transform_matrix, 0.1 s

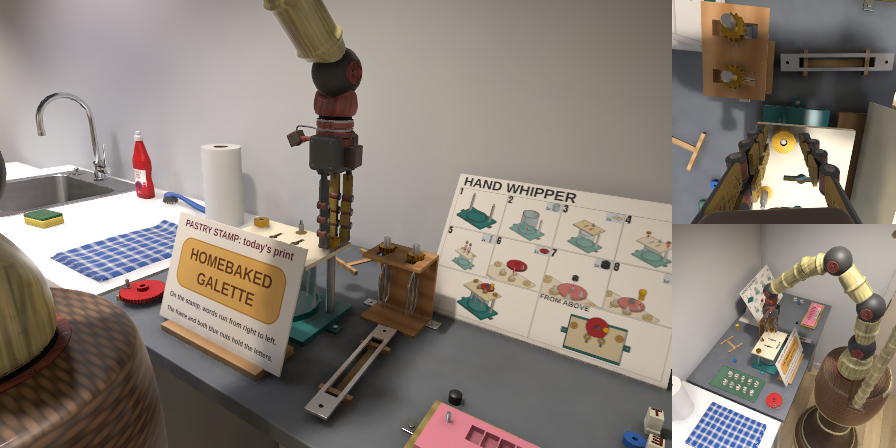R 544 -97 175, -1 0 -100, -99 -12 1, 41. Base. Camera -62 -515 448, 78 53 -33, 57 -82 3
matrix: 0.118 -0.993 -0.012 0.544 -0.993 -0.118 0.001 -0.097 -0.002 0.012 -1.000 0.175; gripper: 0.041
base: 0.000 0.000 0.000

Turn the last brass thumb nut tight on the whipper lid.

matrix: 0.472 -0.882 -0.008 0.543 -0.882 -0.472 -0.003 -0.097 -0.001 0.009 -1.000 0.176; gripper: 0.021
